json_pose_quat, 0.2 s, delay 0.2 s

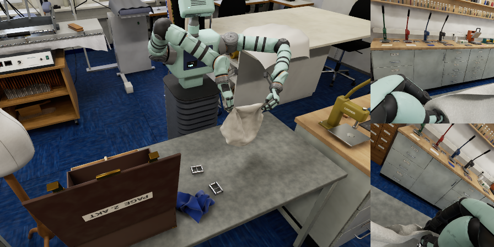R 547 -58 334, 6 10 -99, 96 -29 3, 0, tips 15 39 102, 19 48 105, 6 42 103. L 546 147 277, -2 -77 -63, -100 4 -2, 0, tips 13 -40 104, 19 -44 106, 4 -33 102. Base. Camera 1308 -578 935, -74 30 -61, 38 92 -2
{"right": {"position": [0.547, -0.058, 0.334], "rotation": [0.024, -0.800, -0.597, -0.055], "gripper": 0.000, "thumb": [0.015, 0.039, 0.102], "index": [0.019, 0.048, 0.105], "middle": [0.006, 0.042, 0.103]}, "left": {"position": [0.546, 0.147, 0.277], "rotation": [0.301, 0.623, -0.655, 0.304], "gripper": 0.000, "thumb": [0.013, -0.040, 0.104], "index": [0.019, -0.044, 0.106], "middle": [0.004, -0.033, 0.102]}, "base": [0.000, 0.000, 0.000]}

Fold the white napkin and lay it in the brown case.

{"right": {"position": [0.540, -0.052, 0.324], "rotation": [0.000, -0.761, -0.647, -0.044], "thumb": [0.018, 0.067, 0.084], "index": [0.016, 0.024, 0.092], "middle": [0.004, 0.034, 0.098]}, "left": {"position": [0.540, 0.159, 0.293], "rotation": [0.200, 0.667, -0.680, 0.230], "thumb": [0.018, -0.074, 0.081], "index": [0.015, -0.015, 0.089], "middle": [0.005, -0.027, 0.097]}}
